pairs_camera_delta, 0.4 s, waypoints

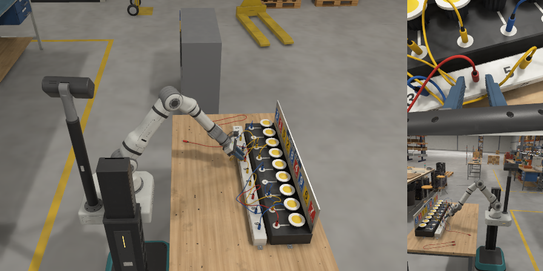R 216 118 2115, 70 63 35, -15 60 -78, 32. Base. Camera 1480, 1 -79 -62

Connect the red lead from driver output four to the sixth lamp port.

position x=-48 y=-90 z=-62
